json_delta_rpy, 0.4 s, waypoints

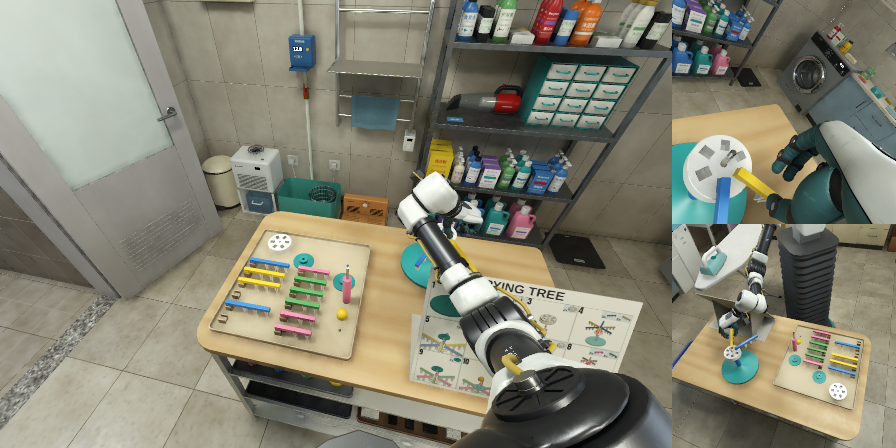R 411 -631 221, -2 -11 -99, -16 -98 11, 20, tips 15 30 124, 24 65 126, 6 64 125, -10 40 64, -21 38 59. Base. Head -30 42. Camera 64 -48 790, 64 -37 -67, -50 -87 0

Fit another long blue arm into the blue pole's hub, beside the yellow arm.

{"arm": {"position": {"x": 33.8, "y": 149.7, "z": 10.6}, "rotation": {"roll": 4.6, "pitch": 0.0, "yaw": 20.3}, "thumb": {"thumb_x": 0.0, "thumb_y": 0.1, "thumb_z": 0.0}, "index": {"index_x": 0.2, "index_y": 0.6, "index_z": -0.4}, "middle": {"middle_x": 0.0, "middle_y": -0.1, "middle_z": 0.0}, "ring": {"ring_x": 0.0, "ring_y": 0.0, "ring_z": 1.3}, "little": {"little_x": 0.0, "little_y": 1.0, "little_z": 1.0}}, "base": {"forward": 0.0, "left": 0.1, "turn_left": 0.0}}
